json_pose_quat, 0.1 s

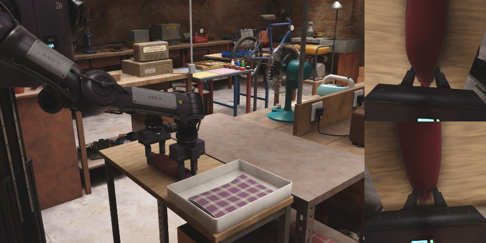R 472 106 12, 0 0 -100, 71 71 0, 36. L 336 232 12, 0 -1 -100, -70 -71 1, 44. Base. Camera 631 -893 526, -16 94 -30, 99 16 -3
{"right": {"position": [0.472, 0.106, 0.012], "rotation": [0.001, -0.382, -0.924, 0.002], "gripper": 0.036}, "left": {"position": [0.336, 0.232, 0.012], "rotation": [0.006, 0.925, -0.380, 0.003], "gripper": 0.044}, "base": [0.000, 0.000, 0.000]}

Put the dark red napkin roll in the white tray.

{"right": {"position": [0.472, 0.105, 0.012], "gripper": 0.033}, "left": {"position": [0.335, 0.232, 0.012], "rotation": [0.003, 0.925, -0.380, 0.003], "gripper": 0.036}, "base": [0.000, 0.000, 0.001]}
